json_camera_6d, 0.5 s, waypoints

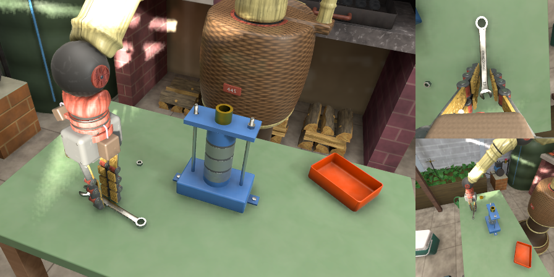R -207 113 682, -6 78 62, -54 50 -68, 21. Camera 547, 6 -78 -62
{"arm": {"position": [-0.207, 0.113, 0.682], "rotation": [0.842, 0.375, -0.387, -0.535, 0.496, -0.683], "gripper": 0.021}}

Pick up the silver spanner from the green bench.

{"arm": {"position": [-0.208, 0.120, 0.687], "rotation": [0.847, 0.373, -0.380, -0.528, 0.504, -0.683], "gripper": 0.021}}
